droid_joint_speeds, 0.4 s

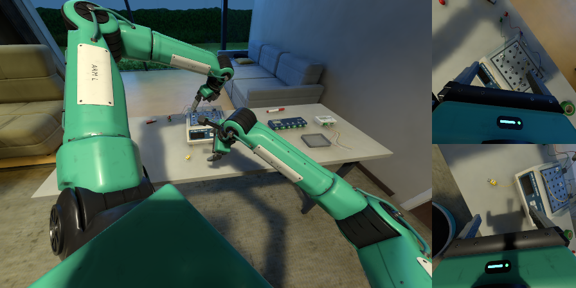R joints 72 -17 -73 88 -119 74 -36, 416 361 123, 6 61 -79, 71 53 47, 110. L joints -35 129 24 98 -88 89 -57, 551 555 185, -9 54 -83, 99 11 -3, 110. Torso joints 516. Camera 116 60 514, 54 50 -67, 68 -74 0

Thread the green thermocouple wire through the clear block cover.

[0.00, 0.00, 0.00, 0.00, 0.00, 0.00, 0.00, 0.00, 0.03, -0.07, 0.11, -0.04, 0.12, 0.03, -0.08, 0.00, -0.001]
